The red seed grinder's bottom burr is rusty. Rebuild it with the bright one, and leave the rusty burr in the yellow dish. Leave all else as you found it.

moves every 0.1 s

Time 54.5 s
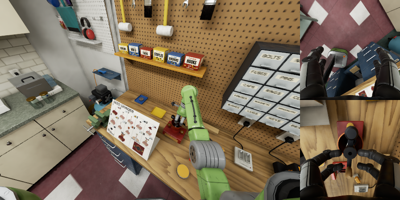C542 R554648362500600500556500583034t519475630i518525630m482525630r482475630e551599287 L332634257500600500480500598126t518574647i518426647m482426647r482574647e404597245 E498542

hold
hold
R507500497
R514501495501501499500
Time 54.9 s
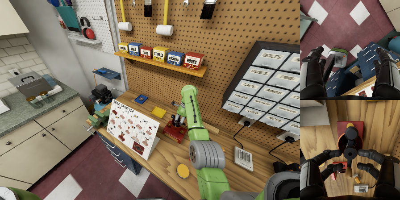C542 R554647362500600500556500583034t519475630i518525630m482525630r482475630e552599287 L332633257500600500480500598126t518574647i518426647m482426647r482574647e404596245 E498542

R510502488
R497501481
R490500486
R491499501
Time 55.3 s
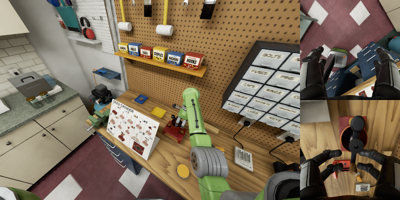C542 R555647357501600501557499582038t519475630i518529632m482525630r482475630e551601281 L332633257500600500480500598126t518574647i518426647m482426647r482574647e404596245 E498542

R491500510
R489500510i500494498
R484500503
R480500495i500492497
